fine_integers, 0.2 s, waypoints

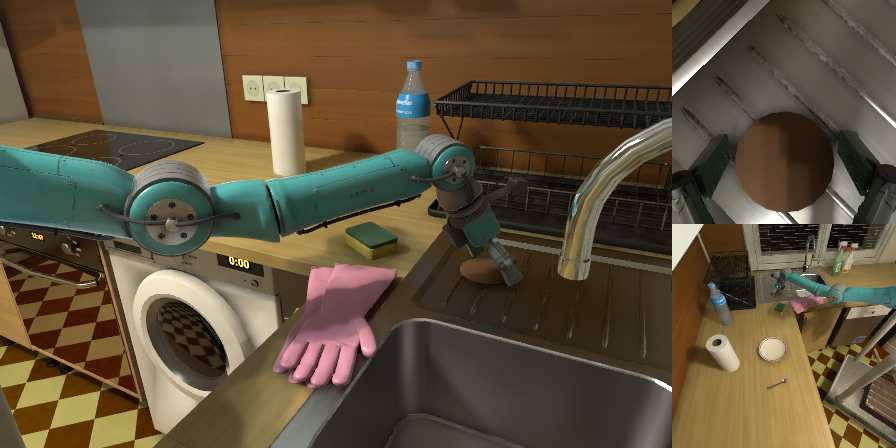R 1230 25 6, 48 1 -88, 3 -100 0, 96. Camera 773 -626 437, 23 88 -41, 96 -27 -4
122981,2500,608,-30357,-428,-7805,9598

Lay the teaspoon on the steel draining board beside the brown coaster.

122828,2726,3083,-30331,-433,-7812,9600
